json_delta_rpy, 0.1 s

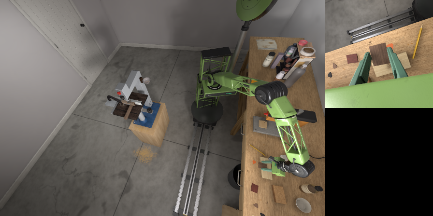R 958 149 999, -18 -42 -89, -92 39 0, 42. Base. Camera 1115 -406 2181, -53 -13 -84, 1 99 -16

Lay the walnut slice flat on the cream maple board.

{"arm": {"grip": 0.32}, "base": {"forward": -3.5, "left": 1.8, "turn_left": 0.8}}
